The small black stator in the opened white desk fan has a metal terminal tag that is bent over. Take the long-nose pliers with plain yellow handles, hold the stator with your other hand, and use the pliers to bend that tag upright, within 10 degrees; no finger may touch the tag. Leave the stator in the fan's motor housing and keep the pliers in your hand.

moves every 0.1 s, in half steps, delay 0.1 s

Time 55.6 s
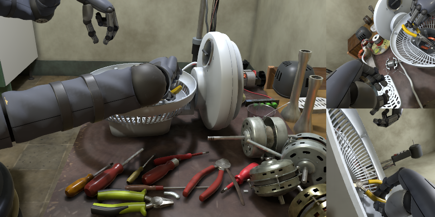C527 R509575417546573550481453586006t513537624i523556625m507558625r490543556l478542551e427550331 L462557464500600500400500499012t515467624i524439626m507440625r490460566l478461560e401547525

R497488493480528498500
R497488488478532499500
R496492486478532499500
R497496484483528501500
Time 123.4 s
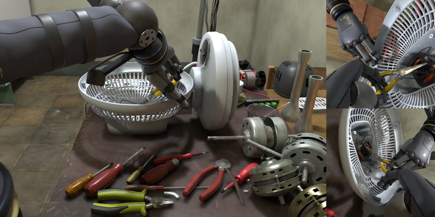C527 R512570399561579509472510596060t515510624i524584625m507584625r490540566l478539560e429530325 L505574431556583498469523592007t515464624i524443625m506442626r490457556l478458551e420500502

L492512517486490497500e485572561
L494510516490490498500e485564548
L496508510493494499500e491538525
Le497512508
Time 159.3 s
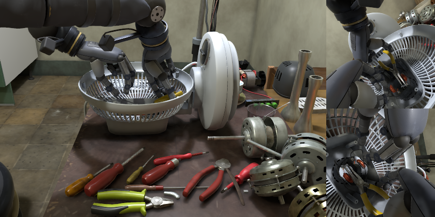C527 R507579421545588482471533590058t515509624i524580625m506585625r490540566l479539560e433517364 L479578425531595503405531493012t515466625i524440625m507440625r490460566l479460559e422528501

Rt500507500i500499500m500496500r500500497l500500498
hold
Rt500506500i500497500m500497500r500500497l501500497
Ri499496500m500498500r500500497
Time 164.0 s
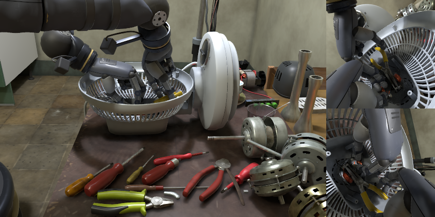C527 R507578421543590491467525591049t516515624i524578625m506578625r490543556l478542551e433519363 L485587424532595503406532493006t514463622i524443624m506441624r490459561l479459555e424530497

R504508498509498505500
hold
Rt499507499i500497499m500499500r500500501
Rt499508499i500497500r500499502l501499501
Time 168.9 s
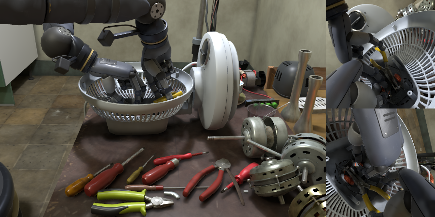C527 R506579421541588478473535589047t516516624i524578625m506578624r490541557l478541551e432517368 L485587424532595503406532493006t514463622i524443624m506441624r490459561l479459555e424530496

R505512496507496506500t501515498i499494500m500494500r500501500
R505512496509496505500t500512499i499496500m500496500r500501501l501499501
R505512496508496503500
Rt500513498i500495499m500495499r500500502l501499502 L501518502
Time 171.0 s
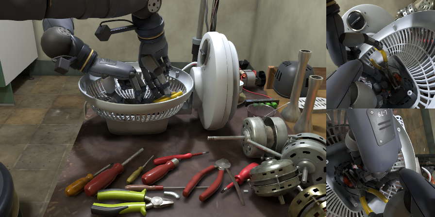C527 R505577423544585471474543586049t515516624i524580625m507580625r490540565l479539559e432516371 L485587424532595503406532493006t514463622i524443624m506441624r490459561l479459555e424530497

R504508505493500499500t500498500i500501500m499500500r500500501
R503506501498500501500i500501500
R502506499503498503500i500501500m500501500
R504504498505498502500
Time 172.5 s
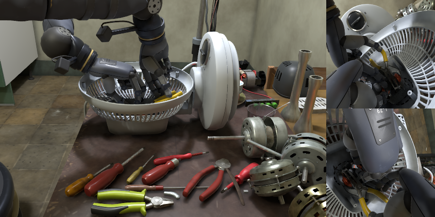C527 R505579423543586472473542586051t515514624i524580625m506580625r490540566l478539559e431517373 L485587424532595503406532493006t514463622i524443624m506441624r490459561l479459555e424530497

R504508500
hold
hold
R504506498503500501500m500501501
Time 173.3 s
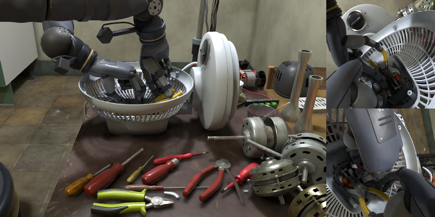C527 R506579423543586473473540587051t515513624i524580625m506579625r490540566l478539559e431517372 L485587424532595503406532493006t514463622i524443624m506441624r490459561l479459555e424530497

R507506495m500502501
R505506496
Rt499500500
Ri500499500
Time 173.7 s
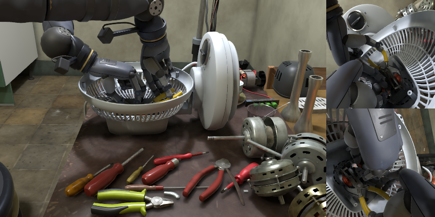C527 R506579423543586474473540587050t516514624i524580625m506579626r490540566l478539559e431517372 L485587424532595503406532493006t514463622i524443624m506441624r490459561l479459555e424530497

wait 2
R505506496497500499500
R504506494t499499500m499502500
R505506491497502499500i500498500
Rt499499500
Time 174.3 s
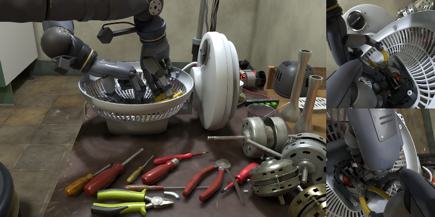C527 R506579423544586473473541587052t515514624i524582625m506581626r490540566l478539559e431517371 L485587424532595503406532493006t514463622i524443624m506441624r490459561l479459555e424530497

R506506493
Ri500496500
Ri500495500m501499500
Rt500503500i500497500
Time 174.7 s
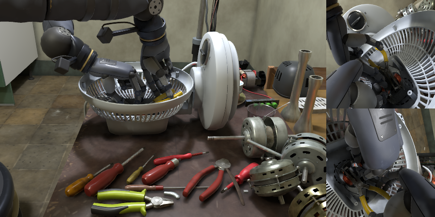C527 R506578422543586473474541587053t515514624i524582625m506581626r490540566l478539559e431517371 L485587424532595503406532493006t514463622i524443624m506441624r490459561l479459555e424530497

Rt501508499i499496500m500496499r500500498l500501499
Rm500496499r500500497l501501498
Rl501500497
R505508496i500496500r500500498l501500498
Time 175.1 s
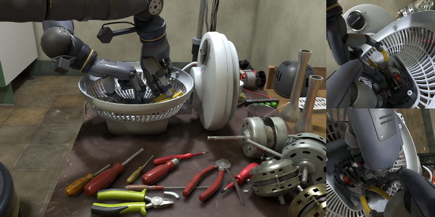C527 R506578422543586473474541587049t515518624i524582626m506580625r490540563l479539557e431517371 L485587424532595503406532493006t514463622i524443624m506441624r490459561l479459555e424530497

R504506498500500500500t500501500i500497500m500499500r499500500l501500500
R503506501503500501500t500497501i500498500m500501500r500500502l500500502
Rt500495501i500499500
Rm500501500r500500502l500500502
R504506498t500496500r500500502
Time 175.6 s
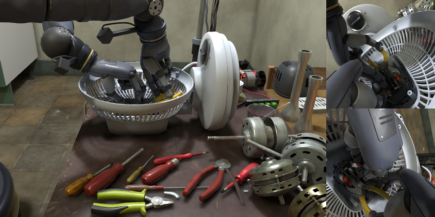C527 R506579423543586474473540588051t515515625i524581626m506581625r490540565l479539558e431517371 L485587424532595503406532493006t514463622i524443624m506441624r490459561l479459555e424530497

Rt500497500 L501518502
R503504497
hold
hold
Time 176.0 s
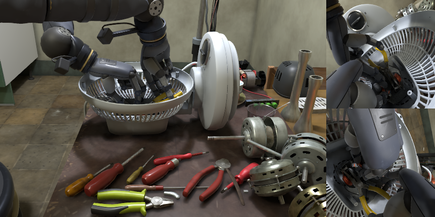C527 R506579422543586474473540588055t515511625i524582626m506581625r490540566l479539559e432517371 L485587424532595503406532493006t514463622i524443624m506441624r490459561l479459555e424530497

Rt500502500m500499500
Rt500507500i500497500m500497500r500501498l500500499
Rt500508499r500500497l500500497
Rt500499500i500498500m500501500r499500500l500500501
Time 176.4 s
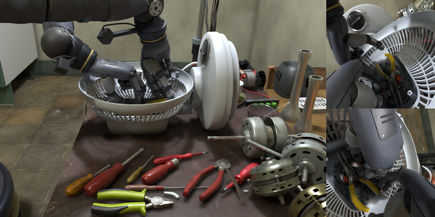C527 R506579422543586474473540588051t515515625i524583626m506579625r490540565l479539559e432517371 L485587424532595503406532493006t514463622i524443624m506441624r490459561l479459555e424530497

Rt500496500r500500501l500500501
hold
R502500499i500497500
R502496499
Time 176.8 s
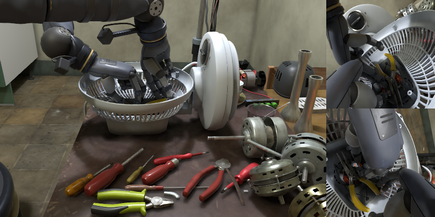C527 R506579422543586474473540588054t515513625i524583626m506581625r490540566l479539559e432517370 L485587424532595503406532493006t514463622i524443624m506441624r490459561l479459555e424530497

R502490499502504504500
R502486499504510505500
R500482496509516507500i500501500
R497484488511522511500
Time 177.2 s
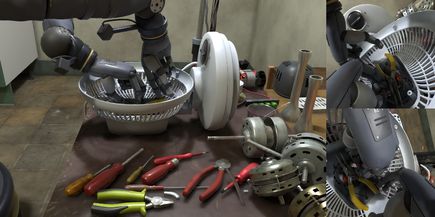C527 R506576422540588474477538590053t515513625i524580626m506581625r490540566l479539559e432516369 L485587424532595503406532493006t514463622i524443624m506441624r490459561l479459555e424530497

R492490482513526514500
R489496479514526513500
R487498475514526513500
R488500477512524512500
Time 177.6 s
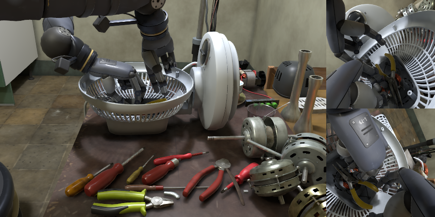C527 R503574418527593476491527596053t515513625i524581626m506581625r490540566l479539559e433515358 L485587424532595503406532493006t514463622i524443624m506441624r490459561l479459555e424530497

R490502482508518509500
R495502489507512506500
R498502494
hold
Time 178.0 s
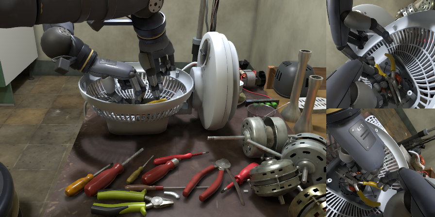C527 R501573415519596479502521598053t515513625i524581626m506581625r490540566l479539559e434516352 L485587424532595503406532493006t514463622i524443624m506441624r490459561l479459555e424530497

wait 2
Rt500499500i499502500m500498500
Rt500492501i497509501m499485493
Rt500484500i495516500m499471477
Rt501482499i495521498m500467459
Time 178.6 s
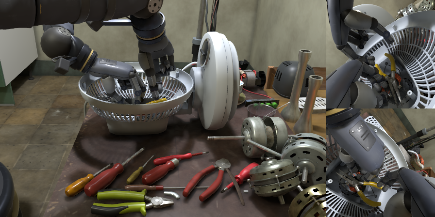C527 R501573415519596479502521598056t515508625i522587626m506572622r490540566l479539559e434516352 L485587424532595503406532493006t514463622i524443624m506441624r490459561l479459555e424530497

Rt500483498i494515498m500478459
Rt500489498i497509498m500493475
Ri497503499m501498489
Rm501499495
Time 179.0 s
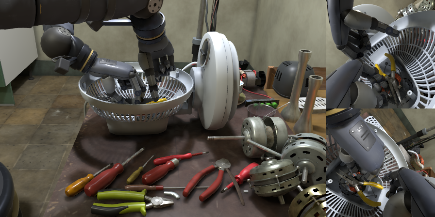C527 R501573415519596479502521598071t515489623i516605624m505544578r490540566l479539559e434516352 L485587424532595503406532493006t514463622i524443624m506441624r490459561l479459555e424530497

Rt500504501i499499500
Rt500514502i499490502
Rt500516501i500486501
Rt500513500i500484501
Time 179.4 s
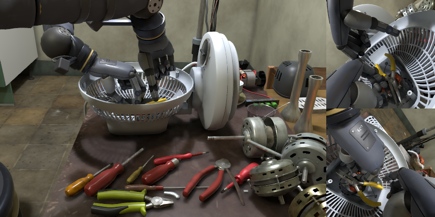C527 R501573415519596479502521598060t515496625i515600625m506543574r490540566l479539559e434516352 L485587424532595503406532493006t514463622i524443624m506441624r490459561l479459555e424530497

Rt500509499i500488500
Rt500513500i500487500
Rt500516500i500488500
Ri500488500
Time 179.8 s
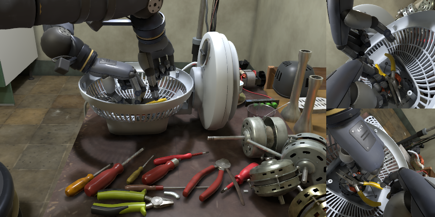C527 R501573415519596479502521598036t515512624i515582625m507543574r490540566l479539559e434516352 L485587424532595503406532493006t514463622i524443624m506441624r490459561l479459555e424530497

Rt500510500i500488500
Rt500508500i500488500
Rt500508500i500495500
Rt500503500i500495500
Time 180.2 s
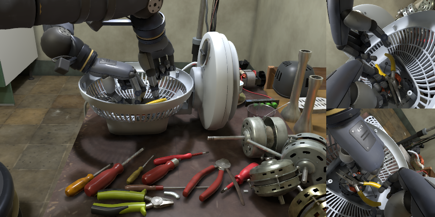C527 R501573415519596479502521598016t515525624i515568625m507543574r490540566l479539559e434516352 L485587424532595503406532493006t514463622i524443624m506441624r490459561l479459555e424530497

Ri500499500
Rt501505498i501492498
Rt500501500i500498500
Rt501508498i501492498m500500499r500500499l500500499
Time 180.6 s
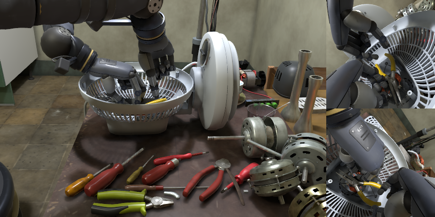C527 R501573415519596479502521598009t515529624i516563625m507543574r490540566l479539559e434516352 L485587424532595503406532493006t514463622i524443624m506441624r490459561l479459555e424530497

Rt501512497i502488497m500500497r500500497l500500497
Rt500499501i500503501m500500501r500500501l500500501
Ri499507502r500500501
Rl500500502
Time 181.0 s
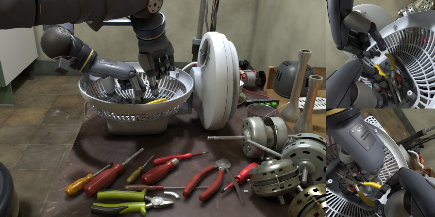C527 R501573415519596479502521598005t516533624i516561625m507543574r490540566l478539559e434516352 L485587424532595503406532493006t514463622i524443624m506441624r490459561l479459555e424530497

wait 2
Rl501500500
hold
R503504501
R504506500
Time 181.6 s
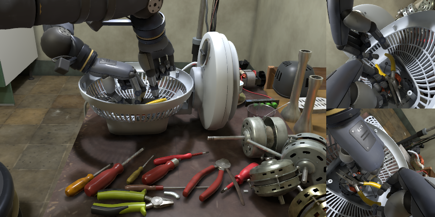C527 R501574415519596479502521598010t515529625i516564626m507543575r490540566l479539560e434516352 L485587424532595503406532493006t514463622i524443624m506441624r490459561l479459555e424530497

R502508499
R502510499
R502510499
R502510499
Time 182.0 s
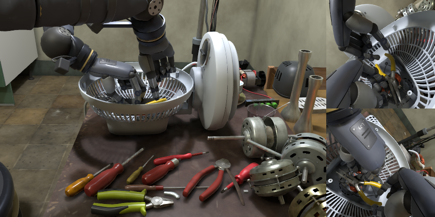C527 R501575415519596479502521598010t515529625i516564626m507543575r490540566l479539560e434517352 L485587424532595503406532493006t514463622i524443624m506441624r490459561l479459555e424530497

R502510499
R504512498
R504512498
R502510499
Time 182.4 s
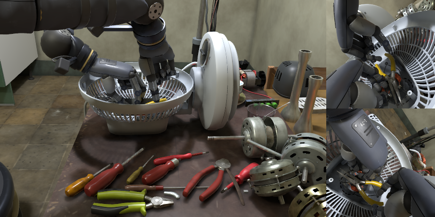C527 R501577414519596479502521598010t515529625i516564626m507543575r490540566l479539560e433518352 L485587424532595503406532493006t514463622i524443624m506441624r490459561l479459555e424530497

R502510499
R502510499
R504510498
R503510501
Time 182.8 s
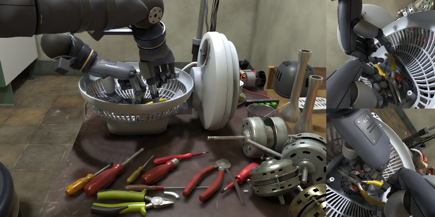C527 R501578414519596479502521598010t515529625i516564626m507543575r490540566l479539560e433519352 L485587424532595503406532493006t514463622i524443624m506441624r490459561l479459555e424530497

R503508501
R502506499
R502504499
hold
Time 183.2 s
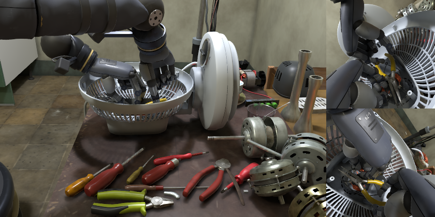C527 R501579414519596479502521598010t515529625i516564626m507543575r490540566l479539560e433519353 L485587424532595503406532493006t514463622i524443624m506441624r490459561l479459555e424530497

hold
R503508501
R503514501
R504516498
R506516498
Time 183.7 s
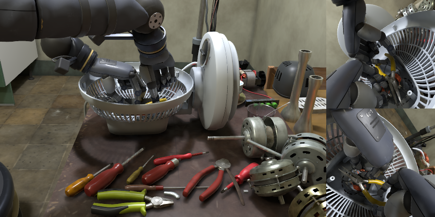C527 R501581414519596479502521598010t515529625i516564626m507543575r490540566l479539560e433520353 L485587424532595503406532493006t514463622i524443624m506441624r490459561l479459555e424530497

R506514498
R504512498t500501500i500499500
R503510497
hold
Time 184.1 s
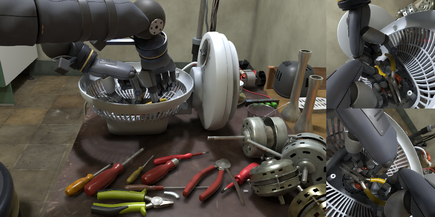C527 R502583413519596480502521598009t515530625i516564626m507543575r490540566l479539560e433522354 L485587424532595503406532493006t514463622i524443624m506441624r490459561l479459555e424530497

R503506497
Rt500501500
hold
R501506497t499504500i500495500
Rt499505500
Rt500505500i500494500
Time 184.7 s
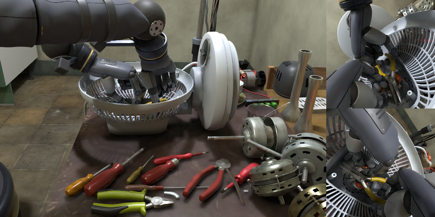C527 R502583413519596479502521598003t515534624i516560626m507543575r490540566l479539560e433522353 L485587424532595503406532493005t514462622i524443624m506441624r490459561l479459555e424530496

R502504499t500505500i500494500
Rt500502499i500497499
Rt501512496i502488495m500500498r500500499l500500499
Rt503522491i504479490m500500497r500500497l500500497
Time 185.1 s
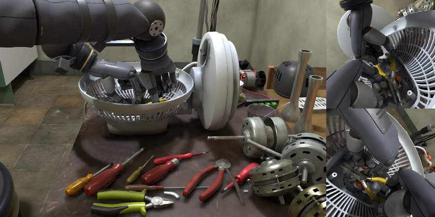C527 R502583413519596479502521598000t515535625i516558626m507543574r490540566l479539560e433522353 L485587424532595503406532493005t514462622i524443624m506441624r490459561l479459555e424530496

Rt504529487i506473487
Rm500500497r500500497
Ri505474488m500500497r500500497l501501498
Rt502520492i503481492m500500497l501501498
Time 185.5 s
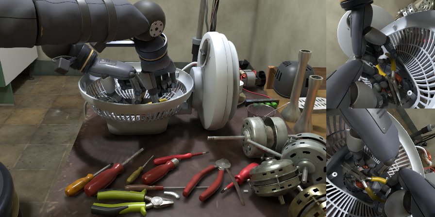C527 R502583413519596479502521598000t515537624i516557625m507543571r490540562l479540556e433522353 L485587424532595503406532493005t514462622i524443624m506441624r490459561l479459555e424530496

Rt501512496i502489496m500500497r500500497l501501498
Rm500500497r500500497l500500498
Rm500500497l500500498
Ri502488496m500500497r500501497l500500498
hold
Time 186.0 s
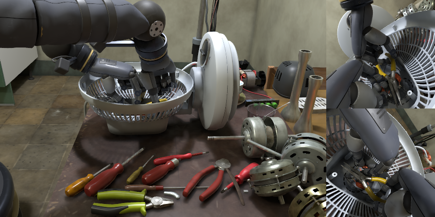C527 R502583413519596480502520598000t515536624i516557625m507544567r491540559l479540553e433522353 L485587424532595503406532493005t514462622i524443624m506441624r490459561l479459555e424530497

Rm500500497l500501498
Rt502514495i503486495m500501498r499501499
Rt502516494i503485494
R503502501m500501499r499501499l500501499
R503498501r500502499
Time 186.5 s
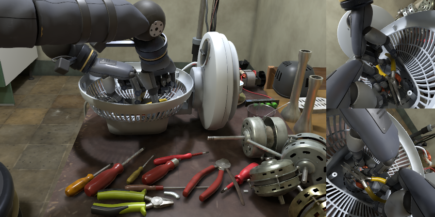C527 R502583413519596480502521598000t515536624i517557625m507544564r490542556l478541551e433522353 L485587424532595503406532493005t514462622i524443624m506441624r490459561l479459555e424530497

R504496500499500498500
R506494499496500495500
R509492501492500492500
R510490502492502491500
